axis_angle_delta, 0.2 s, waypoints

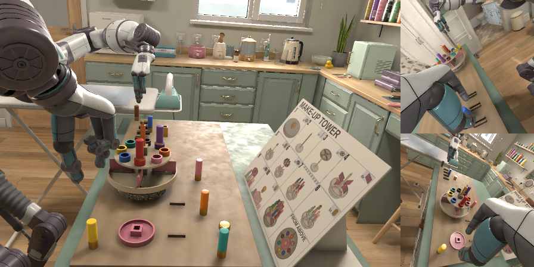R 620 -307 1062, 0 1 -100, 22 97 1, 20, tips 21 30 154, 23 86 155, 9 55 93. L 424 360 984, 2 -4 -100, -32 95 -4, 18, tips 21 -31 153, 23 -85 155, 9 -54 92. Camera 907 -739 1343, -19 90 -39, 97 23 7

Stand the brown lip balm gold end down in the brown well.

right position: 0.0 0.0 0.0; rotation: -0.97 0.22 0.07 0.1; thumb: 0.0 0.0 -0.1; index: 0.0 0.0 0.0; middle: 0.0 0.0 0.0
left position: -2.9 4.8 -1.2; rotation: 0.45 0.70 0.56 0.8; gripper: 1.8; thumb: 0.0 0.1 0.0; index: 0.0 0.1 0.0; middle: 0.0 0.0 0.0
